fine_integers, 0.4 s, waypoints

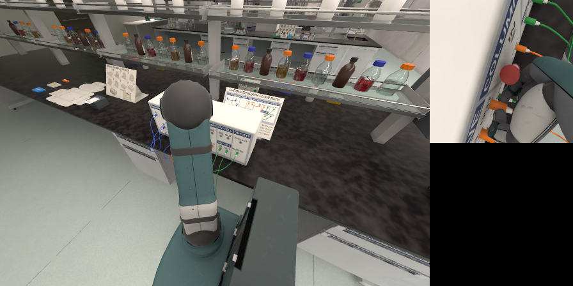R 343 -457 995, 70 -52 -49, -55 5 -83, 2, tips 16 34 106, 18 59 108, 7 45 63. Base. Head -66 46. Camera -26 100 1559, 29 -64 -72, -91 -41 0
34251,-45707,99471,-14204,20197,-13636,248,1551,3428,10583,1819,5869,10810,660,4483,6259,0,0,0,-11492,7981

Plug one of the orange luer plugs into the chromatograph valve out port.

34515,-45808,99471,-14343,20117,-13635,1369,1654,2782,10673,1713,6849,10784,660,4446,6956,-5,0,8,-11465,7980
